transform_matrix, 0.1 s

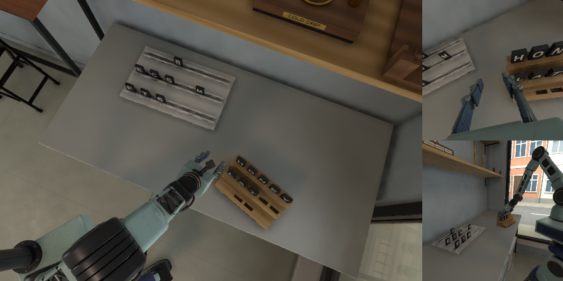R 539 122 151, 59 26 -76, 40 -92 0, 54. Base. Camera 408 -64 1147, 16 24 -96, 86 -51 1
matrix: 0.699 0.403 0.591 0.539 0.308 -0.915 0.259 0.122 0.645 0.001 -0.764 0.151; gripper: 0.054
base: 0.000 0.000 0.000

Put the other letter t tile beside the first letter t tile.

matrix: 0.685 0.442 0.579 0.527 0.339 -0.897 0.285 0.176 0.645 0.001 -0.764 0.149
